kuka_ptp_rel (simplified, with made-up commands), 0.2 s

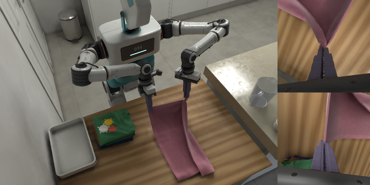R joints 116 23 -105 120 -90 76 9, 410 -56 946, 32 -1 -95, 95 -5 32, 3. L joints 109 49 -99 123 -89 82 16, 422 174 947, 23 -2 -97, -83 -53 -18, 3. Torso joints 317. Base. Camera 1021 -394 1952, -57 26 -78, 43 90 -2

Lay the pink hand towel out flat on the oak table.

R: PTP_REL {A1 -1.84, A2 -0.36, A3 -0.64, A4 2.29, A5 -0.35, A6 -0.78, A7 2.65}
R: GRIP(0.0)
L: PTP_REL {A1 -1.90, A2 1.22, A3 -0.97, A4 3.30, A5 -1.09, A6 -0.83, A7 4.42}
L: GRIP(0.2)
